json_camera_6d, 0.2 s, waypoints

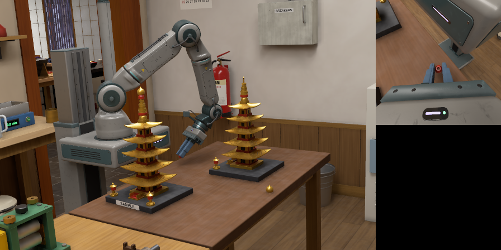R -28 120 2121, -58 80 -12, -42 -17 89, 18. Base. Camera 631, -6 -97 -22
{"arm": {"position": [-0.028, 0.120, 2.121], "rotation": [-0.693, -0.573, -0.438, -0.422, -0.170, 0.890], "gripper": 0.018}, "base": [0.000, 0.000, 0.000]}

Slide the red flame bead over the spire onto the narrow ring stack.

{"arm": {"position": [-0.001, 0.072, 2.097], "rotation": [-0.623, -0.559, -0.547, -0.580, -0.139, 0.803], "gripper": 0.000}, "base": [0.000, 0.000, 0.000]}
